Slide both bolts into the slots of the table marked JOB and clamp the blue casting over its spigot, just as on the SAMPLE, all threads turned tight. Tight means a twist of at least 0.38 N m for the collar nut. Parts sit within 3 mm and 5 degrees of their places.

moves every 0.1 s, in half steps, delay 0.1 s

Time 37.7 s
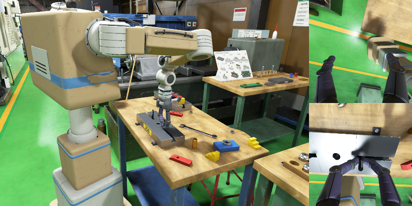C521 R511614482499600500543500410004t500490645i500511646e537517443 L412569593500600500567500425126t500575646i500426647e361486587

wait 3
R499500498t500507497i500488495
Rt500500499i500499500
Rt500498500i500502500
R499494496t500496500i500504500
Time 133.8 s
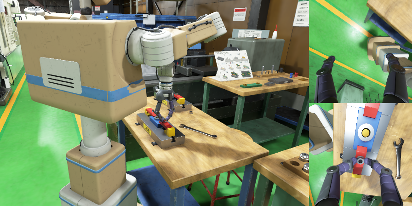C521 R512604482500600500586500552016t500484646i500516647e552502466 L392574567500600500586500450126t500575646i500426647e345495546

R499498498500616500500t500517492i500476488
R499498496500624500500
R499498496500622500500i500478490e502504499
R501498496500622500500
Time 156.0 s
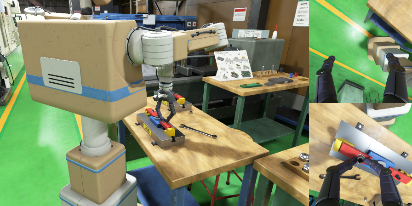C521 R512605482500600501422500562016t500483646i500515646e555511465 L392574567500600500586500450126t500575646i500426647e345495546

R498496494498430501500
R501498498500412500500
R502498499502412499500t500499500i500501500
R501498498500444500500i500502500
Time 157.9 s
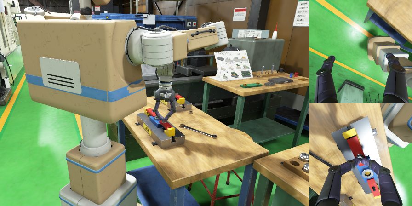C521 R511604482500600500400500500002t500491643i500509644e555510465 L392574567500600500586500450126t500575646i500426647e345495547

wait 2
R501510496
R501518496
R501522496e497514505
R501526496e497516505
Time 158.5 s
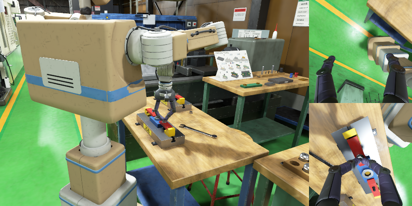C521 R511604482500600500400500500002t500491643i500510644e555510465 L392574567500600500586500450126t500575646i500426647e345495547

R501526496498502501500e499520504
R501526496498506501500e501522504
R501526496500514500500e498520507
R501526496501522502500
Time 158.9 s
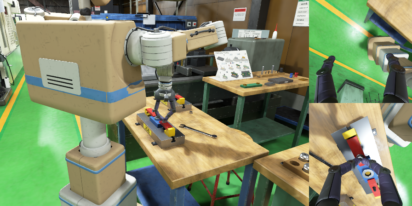C521 R511604482501600500400501502002t500491643i500510644e555510465 L392574567500600500586500450126t500575646i500426647e345495547

R503526495501530502500
R503526495499534502500
R501526496498536501500
R501526496498534501500
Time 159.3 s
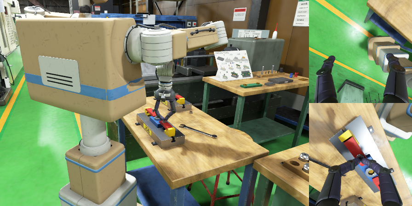C521 R511604482500600500402500522002t500491643i500510644e555510465 L392574567500600500586500450126t500575646i500426647e346494547

R501526496500522500500
hold
hold
R502526493499516502500
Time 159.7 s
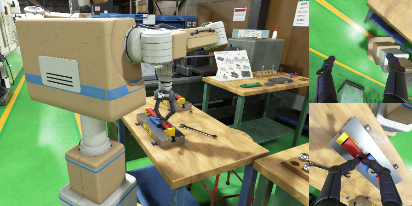C521 R511604482501600500406501533002t500491643i500510644e555510465 L392574567500600500586500450126t500575646i500426647e346494547

R502526493499528502500
R502526493501534502500
R502526493500534500500
R502526493498534501500
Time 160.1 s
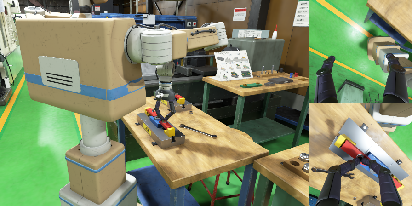C521 R512604482500600501412500548002t500491643i500510644e556511464 L392574567500600500586500450126t500575646i500426647e346494547

R502526493498534501500
R502526493500534500500
R502526493501536502500
R502526493499536502500
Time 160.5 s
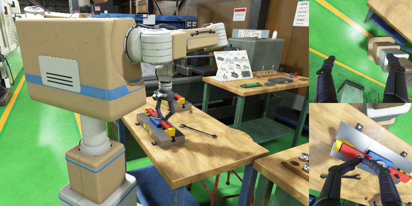C521 R512604482501600501425500566002t500491643i500510644e556511464 L392574567500600500586500450126t500575646i500426647e346494547

R502526493499534502500
R500526492500524500500
R500526492
hold
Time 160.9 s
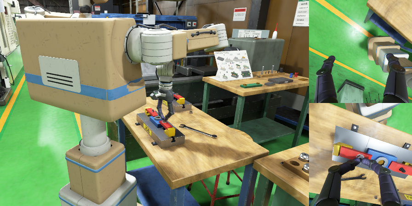C521 R512604482501600501437500578002t500491643i500510644e556512464 L392574567500600500586500450126t500575646i500426647e346494547

hold
R500514492t500519490i500469481e493494506
R500502492t500505497i500486493e491476507
R500498492t500489502i500507501
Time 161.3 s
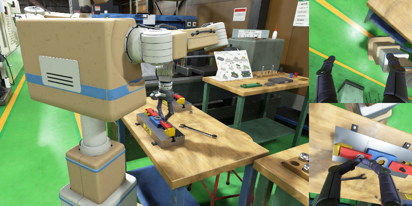C521 R512604482501600501437500578002t500491643i500510645e556511464 L392574567500600500586500450126t500575646i500426647e345494547

R500494492t500484503i500515502
R500480492t500481503i500518502
R501466496t500489502i500513502
R501472498t500497500i500505501
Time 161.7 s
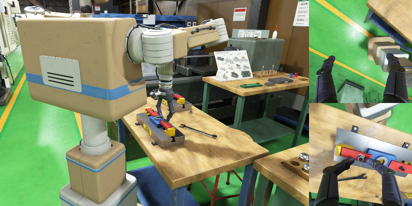C521 R512601481500600500438500579032t500475646i500523646e555507465 L392574567500600500586500450126t500575646i500426647e345494547

Rt500501500
Ri500499500
hold
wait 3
R499500496
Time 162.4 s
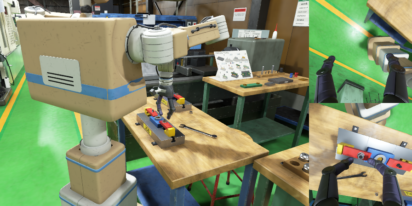C521 R512599481500600500439500579035t500474646i500525647e555505464 L392574567500600500586500450126t500575646i500426647e345494547

hold
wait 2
B500500504
B500500515
B500500531
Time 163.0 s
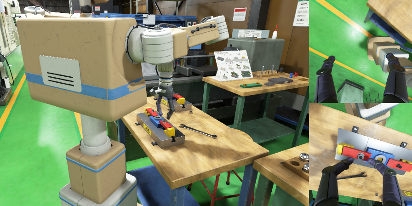C521 R511599481500600500438500579035t500474646i500525647e555505465 L392574567500600500587500450126t500575646i500426647e345494546

B500499547
B500499560
B501499569
B501499572
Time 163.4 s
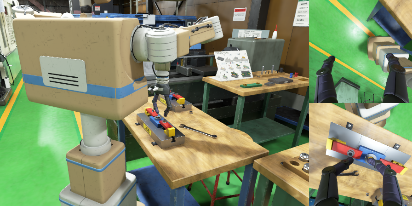C521 R507599490500600500429500571035t500474646i500525647e552505478 L378574560500600500592500461126t500575646i500426647e333494534

R501498498 B500499573
B500500567
B500500559
B500500546
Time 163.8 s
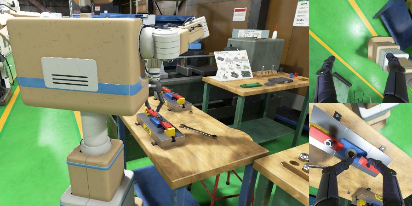C521 R497599503500600500416500555035t500474646i500525647e544505501 L357574546500600500598500480126t500575646i500426647e318494511

B500499530
B500500514
hold
hold
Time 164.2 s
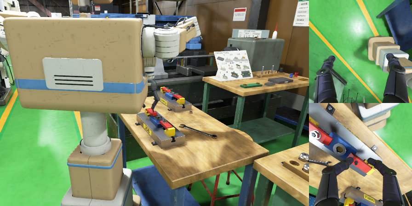C521 R492599508500600500412500547035t500474646i500525647e539505510 L348574537500600500599500490126t500575646i500426647e313494500

hold
R520498511500492500500 B500500500
R544498529500482500500
R573500550500468500500
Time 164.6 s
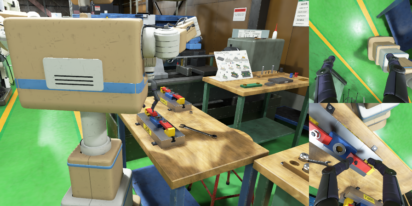C521 R493599509500600500411500545035t500474646i500525647e539505510 L347574538500600500599500490126t500575646i500426647e313494500

R591500563500456500500
R604500574500444500500
R607498578500436500500
R605498576502430499500e528492475
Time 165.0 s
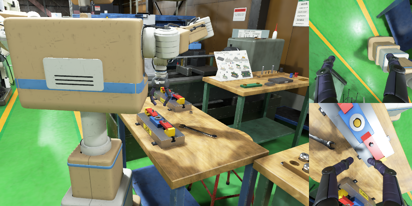C521 R510599522500600500402500518035t500474646i500525647e553505502 L348574537500600500599500490126t500575646i500426647e313494500

R607498578502424499500e515490485
R607498578502424499500e505492495
R610500579502424499500e495508505
R606498580504426499500e486524516
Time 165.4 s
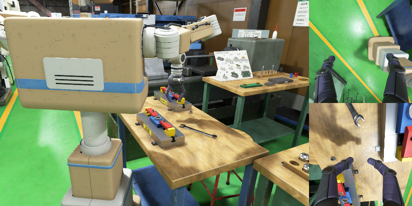C521 R531600537499600499405499469035t500474646i500525647e557503498 L348574537500600500599500490126t500575646i500426647e313494500

R601506575503432497500e471534529
R584534561501438498500e454550542
R566564548501444498500e442572546
R534570526501458498500e450570535
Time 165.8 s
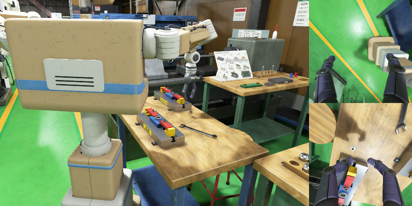C521 R552603552499600499431499428035t500474646i500525647e553510503 L348574537500600500599500490126t500575646i500426647e313494499

R510562507503472497500e468562519
R498538501e483538507
R497512497502496499500
hold
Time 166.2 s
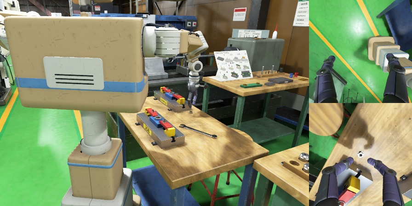C521 R557615556500600500447500415035t500474646i500525647e547521507 L348574538500600500599500490126t500575646i500426647e312493500

hold
hold
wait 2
R498498494
R496498495
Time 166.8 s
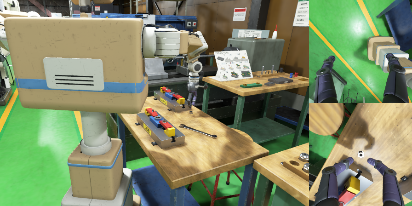C521 R557615556500600500448500415035t500474646i500525647e546521507 L348574537500600500599500490126t500575646i500426647e312494500

hold
hold
hold
R498516494
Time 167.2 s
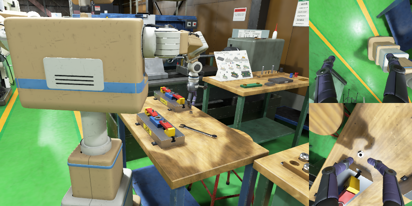C521 R557615556500600500448500415035t500474646i500525647e547521507 L348574537500600500599500490126t500575646i500426647e312494500

R496534495
R496546495
R497542497
R499526496
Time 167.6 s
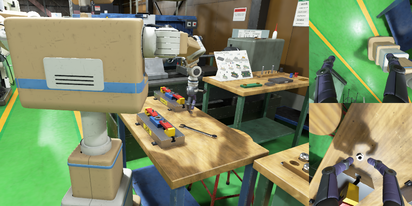C521 R556623556500600500448500415035t500474646i500525647e544526508 L348574538500600500599500490126t500575646i500426647e312494500

hold
R501498496
hold
Rt500506500i500494500
Rt500512500i500488500
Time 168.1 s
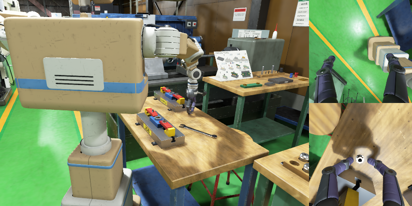C521 R556625556500600500448500415034t500474646i500525647e542529508 L348574537500600500599500490126t500575646i500426647e312494500

Rt500512500i500488500
Rt500503499i500497499
Rt500508497i500489496
Rt500513494i500480491
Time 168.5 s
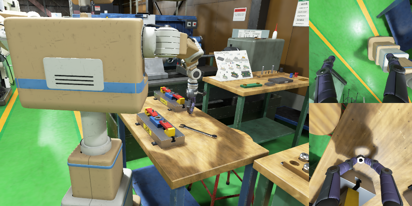C521 R556625556500600500448500415016t500484646i500516647e542529508 L348574537500600500599500490126t500575646i500426647e312494500

R501492496t500517493i500475489
R499472496500492500500
R499446496500476500500t500516493
R498414492500446500500
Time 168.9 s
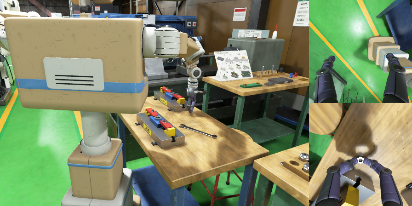C521 R556622556500600500451500413011t500486645i500514646e543527508 L348574538500600500599500490126t500575646i500426647e312494500

R492392488500416500500
R474398474500398500500e537424475
R453424459498392501500e532444474
R438454449498390501500
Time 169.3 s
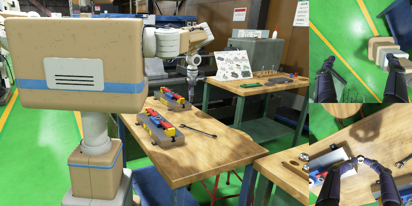C521 R553603554500600501508501400011t500486645i500514646e551511504 L348574537500600500599500490126t500575646i500426647e312494500

R430478443498388501500
R427494442498390501500
R430496443498392501500
R428496444498390501500
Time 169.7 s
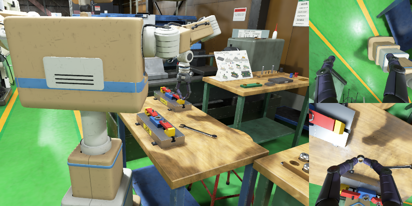C521 R539599543501600501576500435011t500486645i500514646e557504498 L348574537500600500599500490126t500575646i500426647e313493500

R428496444499390502500e494492502
R429496441499392502500e491498505
R427496442498392501500
R425496440498392501500 L501496498
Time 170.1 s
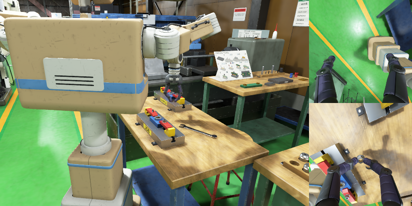C521 R524599532500600501600500508011t500486645i500514646e557501498 L348574538500600500599500490126t500575646i500426647e313494500

R420496438498392501500
R414496433499392502500
R414498433499400502500
R430504443498424501500
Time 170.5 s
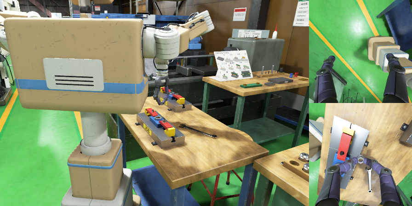C521 R507598519500600500566500575011t500486645i500514646e550499502 L348574538500600500599500490126t500575646i500426647e313494500

R451510458500450500500
R473508477501476502500
R491502490499492502500
hold
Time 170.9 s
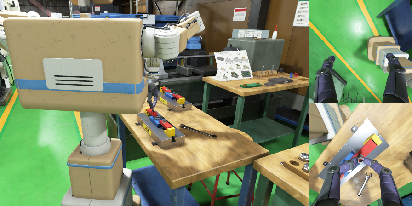C521 R497600512500600501540499592011t500486645i500514646e542500508 L347574538500600500599500490126t500575646i500426647e313494500

R503498497
hold
hold
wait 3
R503502497502500501500
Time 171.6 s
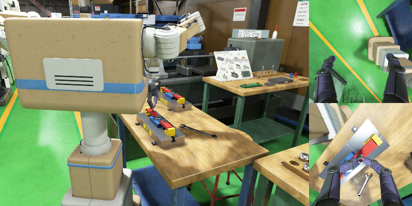C521 R497600512500600500540500592011t500486645i500514646e542500508 L348574538500600500599500490126t500575646i500426647e313494500

R503506495503500503500e506502498
R503508495
R501506498
R501506498
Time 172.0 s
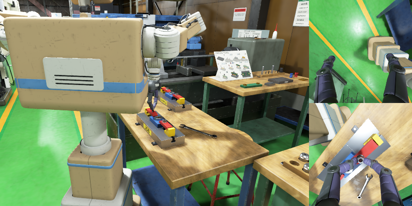C521 R498601512498600501540500592011t500486645i500514646e543500508 L348574537500600500599500490126t500575646i500426647e313494500

R501504498
R501504498
R501504498
R501504498
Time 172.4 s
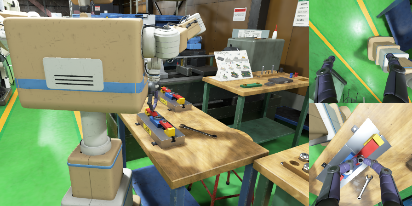C521 R498603512498600501540500592011t500486645i500514646e542501508 L348574538500600500599500490126t500575646i500426647e313494500

R501504498
hold
R501500498
hold
